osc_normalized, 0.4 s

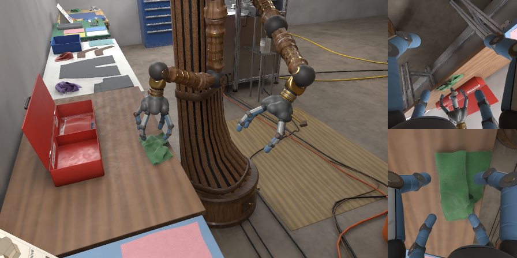R -53 -613 933, -13 -14 -98, 99 4 -14, 115, tips 0 -67 179, 67 0 179, 0 67 179, -67 0 179. L 406 -546 991, -44 -40 -81, 70 -72 -2, 160, tips 0 89 179, 90 0 179, 0 -90 179, -90 0 179. Base. Camera 654 -1505 1599, -42 75 -51, 88 47 -3

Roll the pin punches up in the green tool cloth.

[-0.114, -0.042, -0.048, -0.053, 0.053, 0.001, -0.03, 0.000, 0.032, -0.003, -0.040, 0.000, -0.003, 0.000, -0.045, -0.006, 0.042, 0.000, -0.003, 0.000, 0.000, 0.000, 0.000, 0.000, 0.000, -0.63, 0.000, 0.000, 0.000, 0.000, 0.000, 0.000, 0.000, 0.000, 0.000, 0.000, 0.000, 0.000, 0.000, 0.000, 0.000]
